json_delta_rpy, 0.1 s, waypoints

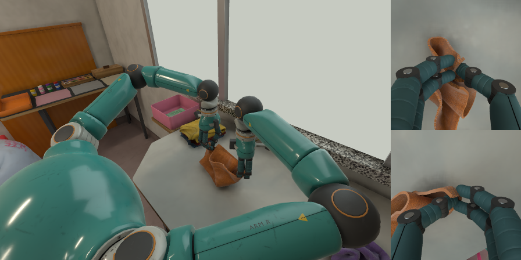R 490 -126 104, -3 0 -100, -71 -71 2, 0, tips 0 -6 143, 12 8 146, -12 3 145. L 520 55 101, 1 0 -100, 100 -5 1, 0, tips 0 8 144, 12 -9 146, -12 -8 145. Base. Camera 105 -405 598, 50 66 -56, 77 -64 -8

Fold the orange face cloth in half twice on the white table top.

{"right": {"position": {"x": 4.8, "y": -3.7, "z": 10.0}, "rotation": {"roll": 0.4, "pitch": -0.3, "yaw": 8.0}, "thumb": {"thumb_x": 0.0, "thumb_y": 4.8, "thumb_z": -2.1}, "index": {"index_x": 0.0, "index_y": -5.5, "index_z": -2.4}, "middle": {"middle_x": 0.0, "middle_y": -2.2, "middle_z": -0.9}}, "left": {"position": {"x": 1.4, "y": 0.4, "z": 10.0}, "rotation": {"roll": 0.2, "pitch": 0.2, "yaw": -0.2}, "thumb": {"thumb_x": 0.0, "thumb_y": -5.7, "thumb_z": -2.5}, "index": {"index_x": 0.0, "index_y": 5.7, "index_z": -2.1}, "middle": {"middle_x": 0.0, "middle_y": 3.6, "middle_z": -1.4}}, "base": {"forward": 0.0, "left": -0.4, "turn_left": 0.0}}
